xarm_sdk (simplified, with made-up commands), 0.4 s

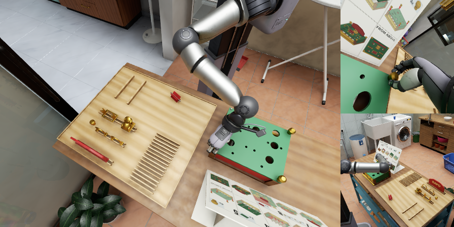R 378 -491 116, 0 3 -100, 16 -99 -3, 18, tips 11 25 104, 20 54 106, 5 56 106, -8 34 52. Base. Camera 466 -729 748, -43 23 -88, 51 86 -3
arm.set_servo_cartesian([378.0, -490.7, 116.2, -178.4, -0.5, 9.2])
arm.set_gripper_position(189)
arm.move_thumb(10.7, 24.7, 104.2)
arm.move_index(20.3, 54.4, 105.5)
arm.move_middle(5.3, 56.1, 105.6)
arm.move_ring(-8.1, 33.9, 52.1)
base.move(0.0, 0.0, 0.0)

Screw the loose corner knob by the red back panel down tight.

arm.set_servo_cartesian([374.7, -493.6, 115.7, -179.6, 0.3, -49.8])
arm.set_gripper_position(35)
arm.move_thumb(13.9, 36.7, 101.4)
arm.move_index(19.2, 47.6, 103.4)
arm.move_middle(5.2, 48.2, 103.0)
arm.move_ring(-8.1, 33.9, 49.8)
base.move(0.0, -0.1, 0.0)
